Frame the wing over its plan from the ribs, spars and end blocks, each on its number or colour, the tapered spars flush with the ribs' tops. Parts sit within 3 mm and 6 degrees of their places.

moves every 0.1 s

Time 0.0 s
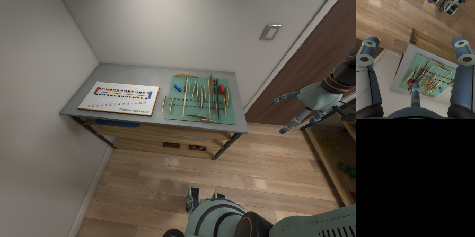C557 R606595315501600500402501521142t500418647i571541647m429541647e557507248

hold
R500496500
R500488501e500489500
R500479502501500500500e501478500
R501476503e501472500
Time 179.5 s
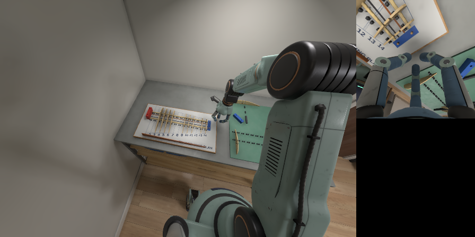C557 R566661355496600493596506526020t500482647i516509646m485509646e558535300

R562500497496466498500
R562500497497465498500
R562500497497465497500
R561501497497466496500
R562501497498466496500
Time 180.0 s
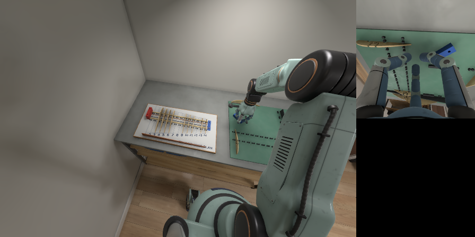C557 R601661353507599487561506579020t500482647i516509646m485509646e572540300

R562500497498465496500
R561500497499465496500
R561500497500466496500
R562501497500466495500
R561501497500466495500
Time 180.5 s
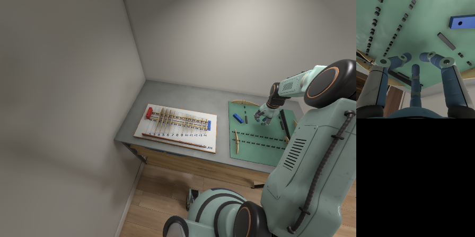C557 R635661350520598494502506600020t500482647i516509646m485509646e585544298

R561500497501465495500
R562500496502465495500
R562500496502466495500
R562500497502466496500
R562500497503465496500
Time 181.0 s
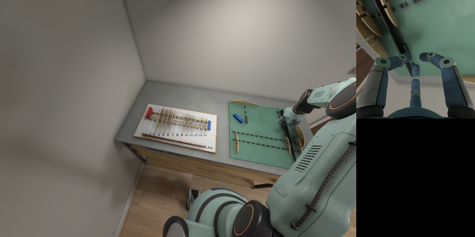C557 R669661348525596512441505581020t500482647i516509646m485509646e601549291

R563500497504465496500
R562501496504467497500
R558504497504469498500
R546508498504474498500
R530513499503483498500
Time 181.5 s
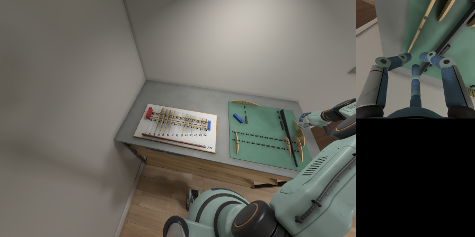C557 R698663346517594529408505539020t500482647i516509646m485509646e619568284

R516512500502490499500
R506506501501496499500
hold
hold
R499500500
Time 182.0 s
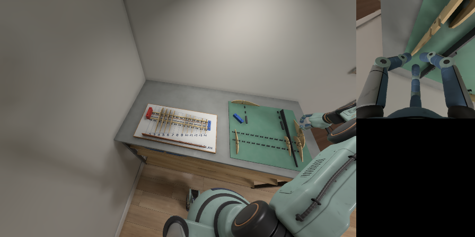C557 R701665346516594531406505533020t500482647i516509646m485509646e623574283

hold
hold
R500509500
R500517500
R500519500
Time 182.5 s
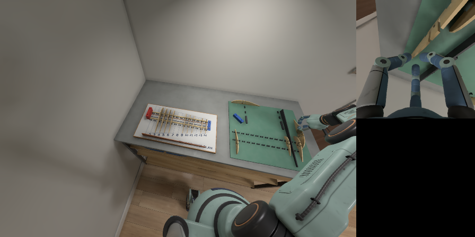C557 R700670346516594531406505533020t500482647i516509646m485509646e623576283

R500516500
R500515500
R500513500
R500508500
hold
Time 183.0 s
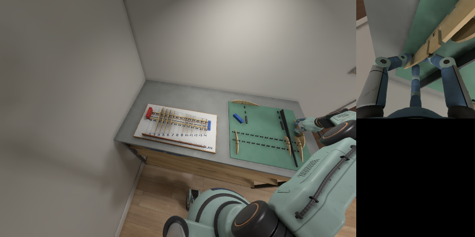C557 R700676346516594531406505533020t500482647i516509646m485509646e624581283

hold
Rt500505500i496498500m504497500
hold
Rt500505500i496498500m504497500
Rt500505500i496498500m505498500
Rt500505500i496498500m505498500
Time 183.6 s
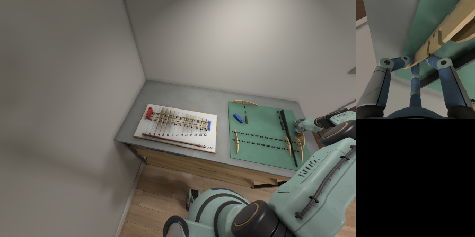C557 R700676346516594531406505533009t500488647i511507647m489506647e624581283

Rt500501500i496498500m505497500
Ri495497499m499499499
Ri495496499
Rt500500499
Rt500506498i497497498m505497498
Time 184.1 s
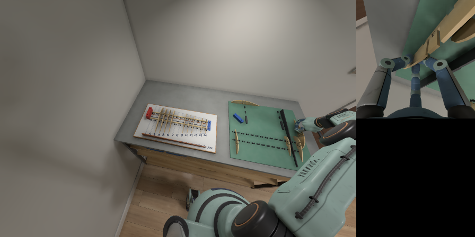C557 R700676346516594531406505533005t500487648i506505647m490506646e624581283

Rt500512495i490494493m513493494
Rt500517491i484490488m519489489
Rt500516491i483489487m517489488
Rt500516491m517489488
hold
hold
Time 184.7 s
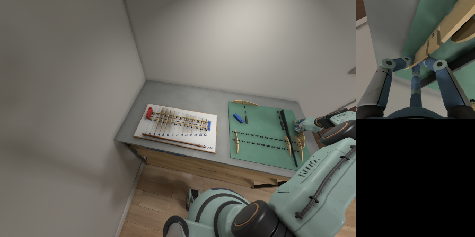C557 R700676346516594531406505533000t500490647i505504646m494505645e624581283

R500488500
R499476500
R495467500499502500500
R486465501499505500500
R465473502500512500500
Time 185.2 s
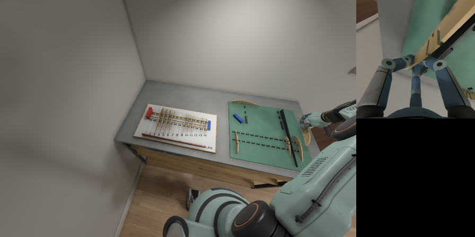C557 R696662346519594530408506539000t500490647i505504646m494505645e620570283

R445485503500519501500
R434494503499522501500
R432498504499523500500
R431500504499524500500
R431501504499524501500
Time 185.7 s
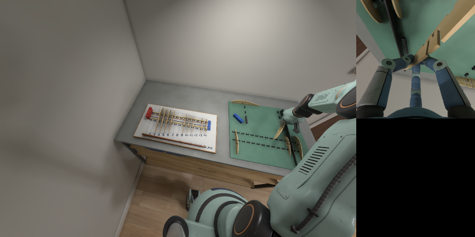C557 R660660349529594520432506573000t500490647i505504646m494505645e600545288

R431501504499524501500
R432500504500524501500
R431500504500525501500
R432501503499524501500
R433501504499524500500
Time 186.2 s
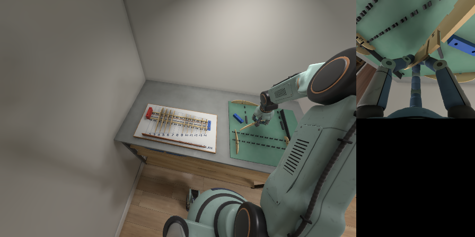C557 R623660351534594506469505595000t500490647i505504646m494505645e579536294

R433500504500525500500
R431500504500525501500
R432500504500524501500
R433501505500524501500
R432501505500525501500
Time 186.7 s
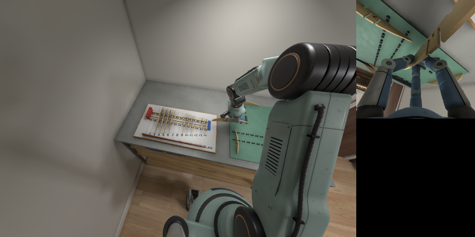C557 R586660353534594491514505599000t500490647i505504646m494505645e559536300

R433501504499524501500
R432500504499524501500
R432501504500524501500
R432501505500524501500
R431501504500525501500
